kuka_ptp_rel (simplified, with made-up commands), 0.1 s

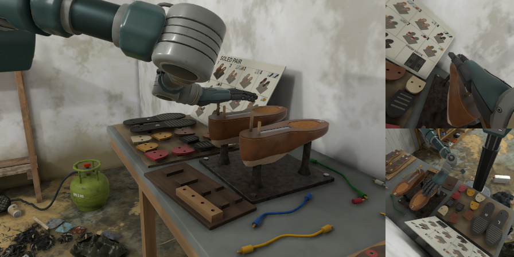R joints 73 46 -107 115 -4 -71 105, 577 -106 946, 47 0 -88, 88 -5 47, 31, tips 58 102 74, 27 143 96, 4 153 102, -17 145 97, -40 122 85. Torso joints 766. Base. Camera 51 -860 1226, 46 83 -32, 87 -49 0

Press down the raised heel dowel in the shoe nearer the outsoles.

PTP_REL {A1 -0.82, A2 -0.30, A3 -0.08, A4 -0.73, A5 -0.98, A6 0.22, A7 0.46}
GRIP(29.3)
SET_thumb({thumb_x 1.6, thumb_y -0.8, thumb_z -1.0})
